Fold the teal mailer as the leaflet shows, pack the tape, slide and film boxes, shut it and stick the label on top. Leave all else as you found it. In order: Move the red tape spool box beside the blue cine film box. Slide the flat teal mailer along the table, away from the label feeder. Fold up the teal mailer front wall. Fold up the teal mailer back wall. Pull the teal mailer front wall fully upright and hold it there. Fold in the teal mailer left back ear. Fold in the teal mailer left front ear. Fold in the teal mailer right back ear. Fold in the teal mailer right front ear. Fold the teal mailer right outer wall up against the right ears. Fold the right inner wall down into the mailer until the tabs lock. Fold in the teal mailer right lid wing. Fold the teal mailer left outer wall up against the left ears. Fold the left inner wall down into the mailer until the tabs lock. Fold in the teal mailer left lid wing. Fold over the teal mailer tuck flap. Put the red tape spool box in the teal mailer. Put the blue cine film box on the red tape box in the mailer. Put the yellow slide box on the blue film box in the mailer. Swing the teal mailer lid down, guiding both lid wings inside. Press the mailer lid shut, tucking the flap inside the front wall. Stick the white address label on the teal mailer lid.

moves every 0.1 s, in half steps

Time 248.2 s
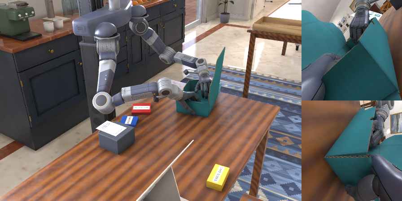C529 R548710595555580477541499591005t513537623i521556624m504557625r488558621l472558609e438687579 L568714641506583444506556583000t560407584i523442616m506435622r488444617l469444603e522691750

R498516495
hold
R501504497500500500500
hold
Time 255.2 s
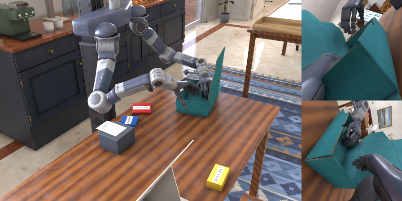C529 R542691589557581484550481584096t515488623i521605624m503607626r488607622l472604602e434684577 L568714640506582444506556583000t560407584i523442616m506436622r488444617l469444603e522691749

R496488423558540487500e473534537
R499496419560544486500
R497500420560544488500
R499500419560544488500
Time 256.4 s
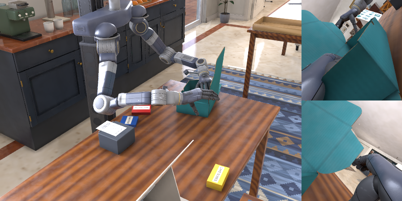C529 R557685569569572510571430511096t515488623i521605624m503607626r488607622l472604602e438693585 L568714640506582444506556583000t560407584i523442615m506436622r488444617l469444603e522692750

R450502531500500500500e459518530
R443500530i500499501e456516533
R443498535500498500500
R451496542500492500500i501500500
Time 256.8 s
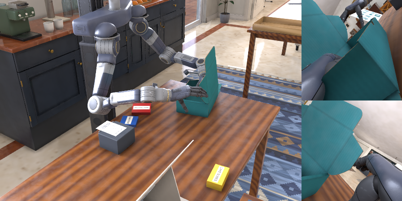C529 R544684576569571511571430511096t515488623i520605624m503607626r488607622l472604602e429698594 L568714640506582444506556583000t560407584i523442615m506436621r488444617l469444603e522691749

R461492550499486503500
R482492548499476503500
R504494538500464500500i502504498
R520496526500456500500i502506498
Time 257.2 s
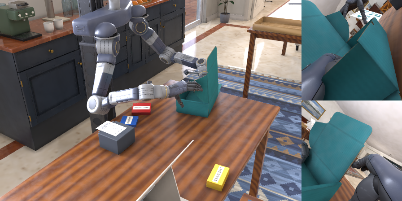C529 R541682585565572524567431525096t515488623i520600626m503607626r488607622l472604602e428698594 L568714640506582444506556583000t560407584i523442615m506436621r488444617l469444603e522691749

R532496518500454500500i503508497
R539498513500456500500i503509497
R543500513500458500500i503509497e566450437 Li500499501
R534500511500468500500i503508497
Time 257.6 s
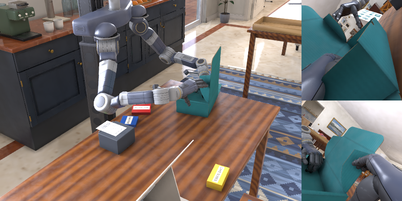C529 R548681588555572542558431543096t515488623i521606624m503606626r488607622l472604602e440688580 L568714640506582444506556583000t560407584i523442615m506436621r488444617l469444603e522692749

R518500505
R490504498500508500500i500501500m501502499
R465506492498526501500i499499500
R440506490497534503500
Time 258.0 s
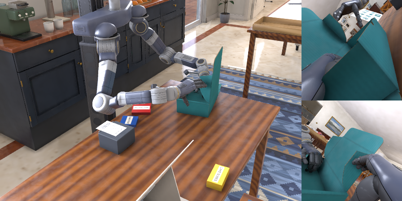C529 R546681588556572541558430542096t515488623i522608623m504606625r488607622l472604602e438689581 L568714640506582444506556583000t560407584i523442616m506436622r488444617l469444603e522692749

R423502495498530505500i499498501e420534556
R422500502498524505500e428528555
R427500504496518506500
R451502504498510505500
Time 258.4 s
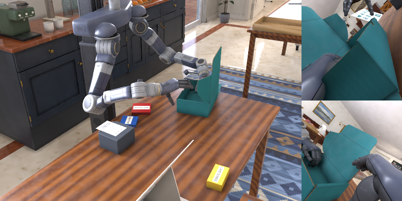C529 R528680588561575527568434530096t515488623i521606624m504607625r488607622l472604602e423697594 L568714640506582444506556583000t560407584i523442616m506436622r488444617l469444603e522692749

R481502502
hold
hold
hold
R501504497
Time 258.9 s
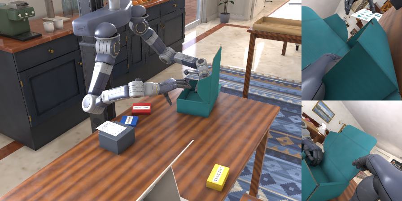C529 R527680588560575527569434530096t515488623i521606624m504607625r488607622l472604602e421697596 L568714640506582444506556583000t560407584i522442616m506436622r488444617l469444603e522692749

hold
R501504497
R501504497
hold
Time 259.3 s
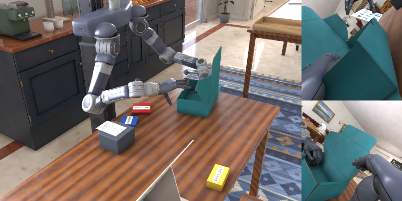C529 R527681588560575527569434530096t515488623i521606624m504607625r488607622l472604602e421697596 L568714640506582444506556583000t560407584i522442616m506436622r488444617l469444603e522692749

hold
R503504503499502503500
R510508526497512517500
R515512552494524531500
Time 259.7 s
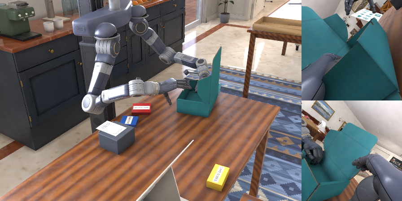C529 R527681590557579524573438528096t515488623i521606624m504607625r488607622l472604602e421697595 L568714640506582444506556583000t560407584i522442616m506436622r488444617l469444603e522692749

R521516570494530540500
R523518580492534545500e542480452
R526518581492538545500e584476442
R525516574492540545500e617458429
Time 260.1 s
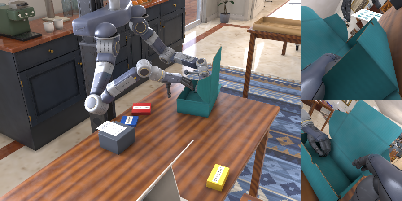C529 R531685606532594508594467511096t515488623i521606624m504607625r488607622l472604602e429693587 L568714640506582444506556583000t560407584i522441616m506436622r488444617l469444603e522692749

R525518574492540545500e647422412
R528528577493540547500e676390423
R530542576492540545500e680390462
R520560554494528531500e612442500
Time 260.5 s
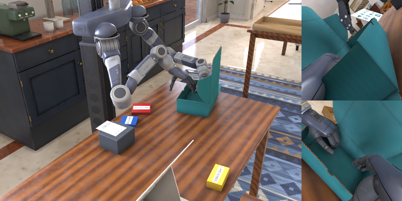C529 R535691622499600496599501483096t515488623i521606624m504607625r488607622l472604602e464674573 L568714640506582444506556583000t560407584i522442616m506436622r488444617l469444603e522692749

R508576527498512514500e531500515
R501584508e483530512
R500580500e468544517 L503526497
R499562498e471538518 L501502497
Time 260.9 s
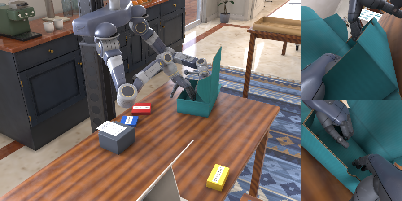C529 R535707625492600495597507477096t515488623i521606624m504607625r488607622l472604602e465678576 L568714640506582444506556583000t560407584i523441616m506435622r488444617l469444603e522692749

R500544500500500500500e483522510 L498474496
R498536501 L497442497
R495540502m500503502 L494424505
R494540501 L501428526505500502500e527460531
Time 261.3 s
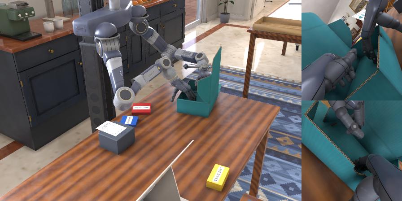C529 R536711625497600494597501477096t515488623i521606624m503604623r488607622l472604602e461681577 L567703641506583445506555584000t560407584i523441616m505440623r488444617l469444603e526688752

Ri500499500m501503503 L511440552512500501500
L519462577516502502500
Rm501503504 L522480593519502503500
Rm501504504 L525488599521502504500e502460554
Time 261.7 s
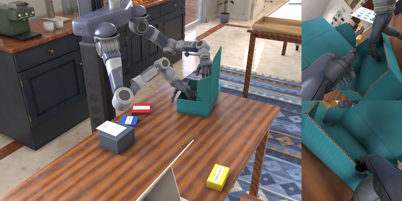C529 R536711625499600493597499477096t515488623i521606624m503603623r488607622l472604602e460682577 L570693657505589455506545589000t560407584i523441616m505440623r488444617l469444603e528680762

Rm502505504 L525488599521502502500e503456551
Rm502507504 L525490599521502502500e499458547
L524490597521502502500e498460540
Rm502508503 L522492582519502503500e500464533
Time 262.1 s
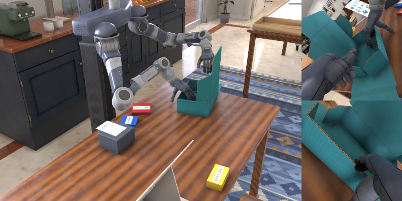C529 R536711625500600493597498477096t515488623i521606624m503604625r488607622l472604602e460681577 L575690679504595468506531595000t560407584i523441616m505440623r488444617l469444603e527672772

L520494563514502502500
Rm503509501 L513500534510500502500
L506504508
hold
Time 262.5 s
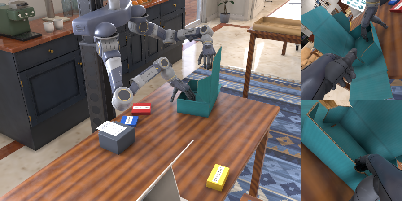C529 R536711625500600493597498477096t515488623i521606624m503604626r488607622l472604602e460681577 L577689689503597475506525597000t560407584i523441616m505440623r488444617l469444603e527668775

Rm503510500
hold
Rm503511500
L506504495
L508506494
Rm504511500 L509506496
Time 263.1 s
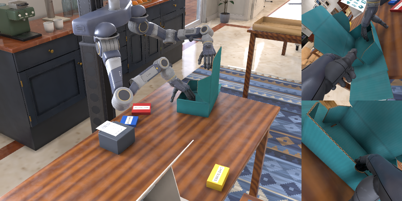C529 R536711625500600493597498477096t515488623i521606624m504605626r488607622l472604602e460682577 L577689688503597475506525597000t560407584i523441616m505440623r488444617l469444603e527668775

Rm504512500
hold
L503506497
Rm504513499
Lt501499499
Lt500499499i501489504m500495502r500499500
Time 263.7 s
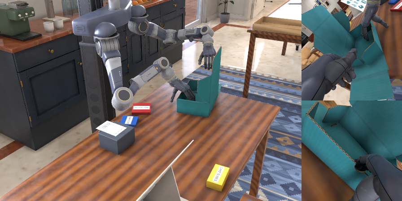C529 R536711625500600493597498477096t515488623i521606624m504605625r488607622l472604602e460682577 L577690688503597475506525597000t560406584i523441616m505440623r488444617l469444603e527668775

Rm503513499 Lt499495496i503459505m500471507r498485505l499495501
Rm503514499 Lt501495494i504435493m499439501r496453505l497483504
Lt498493494i502438481m499429486r495428490l494459499
Lt497495495i500463480m499447478r497437479l493443483
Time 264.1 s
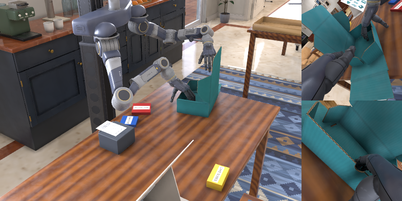C529 R536711625500600493597498476096t515488623i521606624m504605625r488607622l472604602e460682577 L577690688503597475506525597009t561401578i527376613m505379625r484395622l465423607e527668775

Lt494495497m500473483l496458482
Rm503514499 Lt496498499i501492492m500489491r500489491
Lt498500501i501499499m500503502r500495495l500493493
Lt498508509i502511510m500550519r501523514l500505504
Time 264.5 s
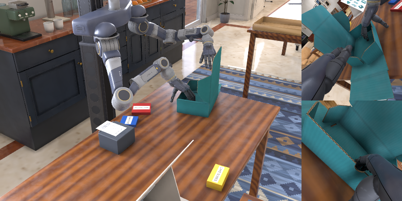C529 R536711625500600493597498476096t515488623i521606624m504605625r488607622l472604602e460682577 L577690688503597475506525597026t555396575i527359599m505352608r483361603l461381589e527668775

Rm503515498 Lt493515515i502520516m500597498r505577512l506544516
Lt484520516i502522516m501592455r507599473l515578495
Lt481516510m502551442r505567444l515568463
Rm503509500 Lt486508503i501508504r502522448l517531455
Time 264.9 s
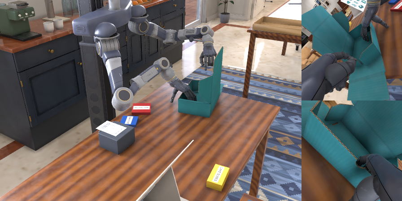C529 R536712625499600493597499477096t515488623i521607623m505618623r488607622l472604602e460682578 L578690688503597475506525597000t539416594i529383618m506460579r490462582l474458583e527668775

Rm502501502 Lt493504500i500507503l505505475
Rm501494503 Lt499503501m500499494l500500492
Ri501496502m500491504 Lt500503501l500500497
Ri501495502m500488504 Lm500499497
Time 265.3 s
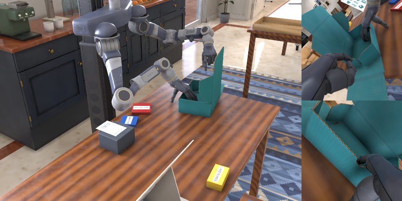C529 R536712625499600494597499477096t515487623i520608623m506622622r488607622l472604602e460682578 L578690688503597475506525597000t533421594i529390621m505460565r490463559l478463558e527668775

Rm500486505 Lt500501500l501500498
Ri501495502m500483505
Rt500501501m499481505 Ll500500498
Ri502495501m499479504
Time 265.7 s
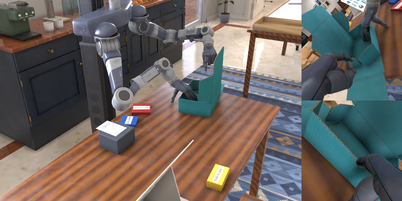C529 R537712625500600494597499477096t515487623i520606624m505620623r488607622l472604602e460682578 L578690688502597475506525597000t533422594i529390621m505460564r490463559l478463556e527668775

Ri502496501m499477505 L492506497l500499499
Rm499476505 L464518499500500496500
Ri502496501m499475504 L447536500502500495500
Rt500499500i502495502m499475504 L462560493e467532509
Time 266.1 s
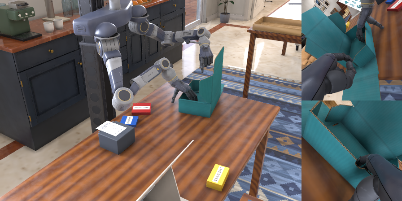C529 R537711625500600493597498478096t515489623i521605624m505614623r488607622l472604602e460682577 L572693688505597476507524597000t533422594i529390621m505460564r490463559l478462555e522672777

Ri502493502m499475504 L484580485e481530493
Ri502493502m499476504 L502588479501502502500e490530483
Ri501493502m499478504 L509576472e504522474
Ri501492502m499481504 L512542455502502504500
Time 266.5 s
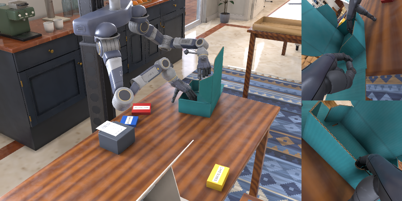C529 R538711625500600493597498477096t515487623i521602625m504606624r488607622l472604602e460681577 L571710684504597476507524597000t533422594i529390621m505460564r490463559l478462555e520679774

Rm499481504 L513512441502504505500
Ri501492502m499482505 L506496436504506505500
L493492437505506506500
Ri500492502 L479492439503506507500
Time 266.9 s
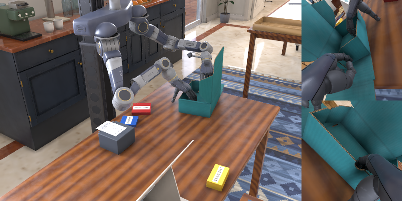C529 R538711625501600493597498478096t515488623i522599626m504605625r488607622l472604602e460681577 L572711672498598479510521597000t533422594i529390621m505460564r490463559l478462555e529676765

L465494448503508507500e524488476
Rm500483504 L453498460503508507500e514492487
L453502473501506508500i500499500e504498494
Ri499495501 L472504486
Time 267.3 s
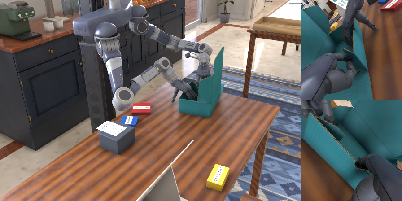C529 R537711625501600493598498478096t515488623i522598626m504605626r488607622l472604602e460681577 L563710663492598481514520597000t533422594i529391622m505460564r490463559l478462555e532675761

Rm500484503 L497498499500500500500
L526486510498496496500
Ri499497500 L544470520498494495500
L541454528498496495500
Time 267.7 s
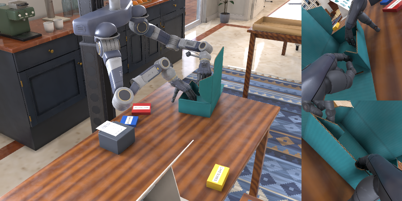C529 R537711625501600493598498478096t515488623i521598626m503605626r488607622l472604602e460681577 L567706665494598480512521597000t533422594i529390622m505460564r490463559l478462555e533674762

L524446533498496495500
Ri499495501m501485503 L495452533499496492500e491482537
Ri499494502 L464464532499496492500e477492546
L430482525498496495500e459510549
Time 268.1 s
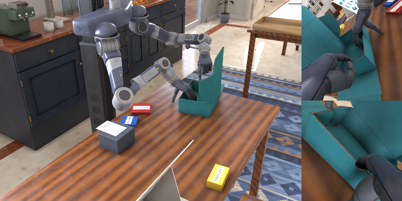C529 R537711625501600493598498478096t515488623i521598626m503605626r488607622l472604602e460681577 L568696671499598478511522597000t533422594i529390622m505460564r490463559l478462555e530671769

Ri499496501 L413502517498498495500e447524544
Ri499497500m502486503 L422526507498498496500e448530530
Ri499498500 L449540499499498498500
Ri499499500 L483544488499500498500
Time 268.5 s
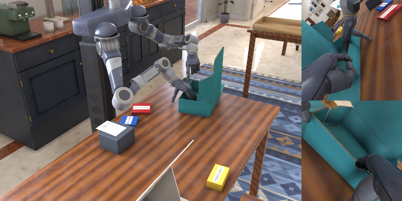C529 R537711625501600493597498478096t515488623i521598626m504606625r488607622l472604602e460681577 L551699675504597476509524597000t533422594i529390621m505460564r490463559l478462555e519677776

L513538481
L530524480
L528508489
L507498515
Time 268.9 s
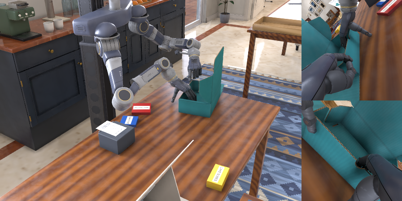C529 R537711625501600493597498478096t515488623i521599626m504606625r488607622l472604602e460681577 L555704672504597476510524597000t533422594i530390621m505460564r490463559l478462555e521679773

L496494544i499500500
L508494571e465492540
Rm501486503 L531496587501500502500e472486539
L549496590501502502500e485482529
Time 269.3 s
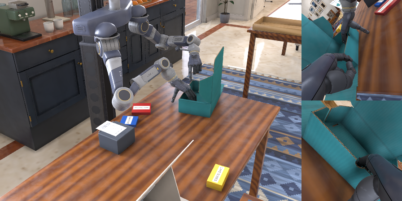C529 R537711625501600493597498478096t515488623i521599626m504606625r488607622l472604602e460682577 L556702683504597476510524597000t533422594i529390621m505460564r490463559l478462555e514678780

L563494572503506503500e514472511
L582488526507512506500e566454481
Ri499498500 L591484483508518507500e599444451
L583484465506516508500e594448440
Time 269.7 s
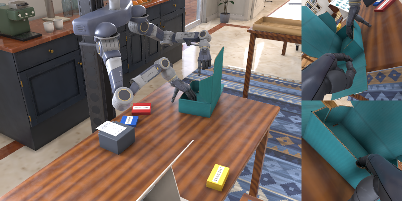C529 R537711625500600493597498478096t515488623i521599626m504607625r488607622l472604602e460681577 L571700695499598478515522596000t533422594i529390621m505460564r490463559l478462555e525670776

L563488469504512505500e568458447
Ri498496501m502486503 L532496483
Ri498495502
hold
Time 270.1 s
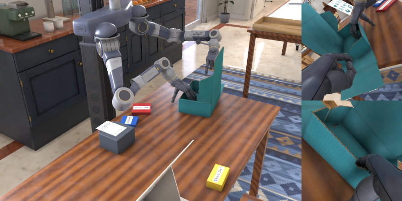C529 R537711625501600493597498478096t515488623i521599626m504606625r488607622l472604602e460682577 L582697690495598481522520595000t533422594i529390621m505460564r490463559l478462555e534665769

Ri499497500
Ri499499500
Ri499501499
Ri500503498 L497500499
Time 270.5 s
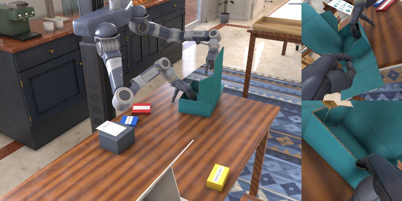C529 R537711625500600493597498478096t515488623i520597627m504606625r488607622l472604602e460682577 L582698690495598481522520596000t533422594i529390621m505460564r490463559l478462555e534665769

Ri500505498 L496500500
Ri500507498
Ri500508497m502487503
Ri500508497
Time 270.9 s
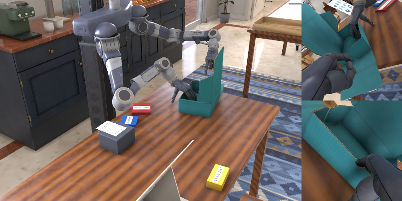C529 R537711625500600493597498478096t515488623i521600626m504607625r488607622l472604602e460682577 L581697691495598481522520596000t533422594i529390621m505460564r490463559l478462555e533665770

Ri500508497m501486504
Ri500509497 Lt500501502
Ri500509496 Lt499514515i498501501m500502510r500501503l500501500
Ri500507497 Lt495538528i495503502m500492537r500502525l502505510
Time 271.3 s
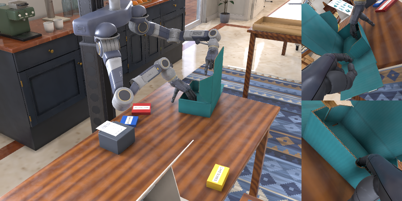C529 R537711625500600493597498477096t515488623i520607624m505607625r488607622l472604602e460682577 L581697691495598481522520596000t533430604i528390622m506462571r490464561l478463555e533665770

Ri501500500 Lt486573527i493505502m499464555r498476556l500497537
Ri501499500 Lt487569515i494503502m498441546r497441557l496464552
Rm500485504 Lt488544502m499451522r498431532l489434534
Lt493523496l495439508
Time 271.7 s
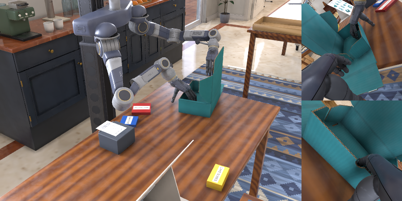C529 R537711625500600493597498477096t515488623i521603625m505607625r488607622l472604602e460682577 L581697691495598481522520596085t519501626i521393624m504409626r487412624l471429610e533665770

Rm500485505 Lt496511496m500485499r500482497l499468493
Ri500504499 Lt499507498r500495498l501490495
Lm500493499r500498499
L502506495496500502500t500490501i500509501m500506500r500505500l501505503
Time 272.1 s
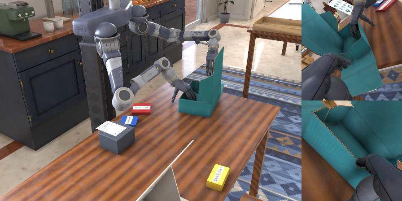C529 R537711625501600493597498478096t515488623i521604625m504607625r488607622l472604602e460682577 L581697691495598481522520596096t515512623i521394624m504394625r487394621l472399604e533665770

Ri500502499 L509520487478496501500t500484501i500516501m500512500r500513500l501511505
Ri500501500 L518538481459492501500t500486501i500514501m500512500r500512500l500506503
L525554491446490502500t500495500i500505500m500510500r500511500l500504501
L526558495444490503500t500497500i500503500m500505500r500505500
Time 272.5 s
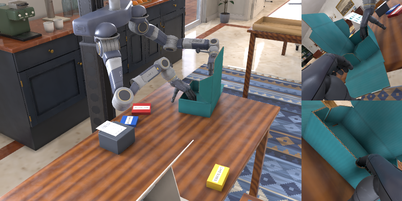C529 R537711625501600493597498478096t515488623i521606624m504607625r488607622l472604602e460682577 L585705687496587450516550585072t515497625i521410625m504410625r488409622l473409608e528677767

L516552486453492504500t500496500m500499500r500503500
Rm501485503 L503538472464494503500t500487500i500506500m500501500e482534471
L492516464479496503500t500496500i500503500m500502500
L488494464490496502500t500504500i500499500
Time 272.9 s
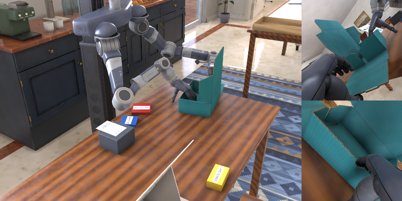C529 R537711625501600493597498478096t515488623i521606624m504606625r488607622l472604602e460681577 L585710681496573432511568572062t515489625i521414625m504411625r488411621l472410608e524685760

L488474473
L489470476496498502500t500505500
Rm500485504 L485482463493498503500
L479498448491498504500
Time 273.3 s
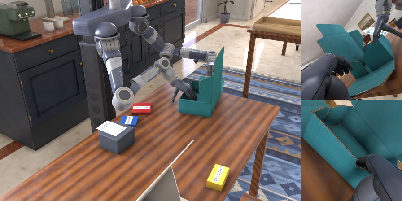C529 R537711625500600493597498477096t515488623i521606624m504606625r488607622l472604602e460681577 L583705674497569428509572569070t515497624i521412625m504412625r488411621l472410608e521688759

L477504445490498502500t501499500e487518486
L478504446492498501500t501498500e489514490
L477508449495498502500t501497500
L475508450
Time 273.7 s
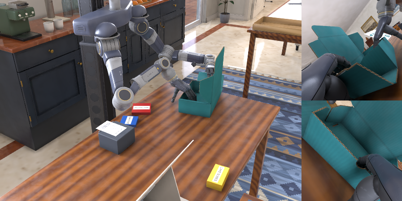C529 R537711625500600493597498478096t515488623i521606624m503606625r488607622l472604602e460682577 L578705664496566425507575565070t514496624i521412625m504412625r488411621l472410608e520691756

L488482468500498500500t501497500
L491462480505500498500
L488452473511504495500t504492501
Rm501486504 L484458464521506493500t504494501
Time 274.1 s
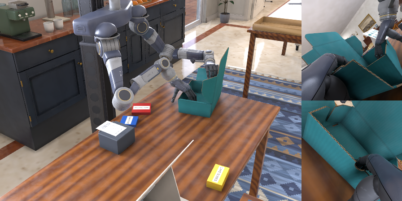C529 R537711625500600493597498478096t515488623i521606624m504606625r488607622l472604602e460682577 L577698660497569428509572569071t514497624i521412625m504412625r488411621l472410608e521689756

Rm501486504 L480464456526508490500t503494501e548452509
L480470450528508489500t503494500e554444502
L478476446526508490500t503494500e553444491
L476474447525508491500
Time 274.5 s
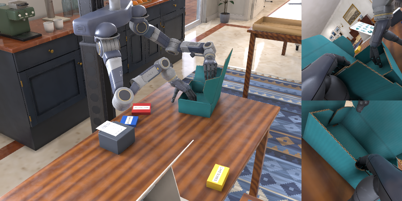C529 R537711625500600493597498477096t515488623i521606624m503606625r488607622l472604602e460681577 L572691650498583445519554582070t515497624i521412625m504412625r488411621l472410608e532679756

L475464445522506495500
Rm502486504 L477462445518504496500
Rm502486504 L476476443512502497500
L472494438507502497500t501490501e527468462
